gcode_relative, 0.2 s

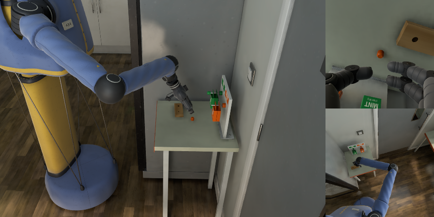R 811 40 75, 47 16 -87, -49 87 -11, 26, tips 0 -25 159, 15 23 160, -15 23 160. Base. Camera 1073 -1338 1073, -24 78 -58, 95 30 0

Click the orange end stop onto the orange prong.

G91 G1 X6.3 Y-0.6 Z-8.8 A-2.5 B8.1 C-0.2 S25.5
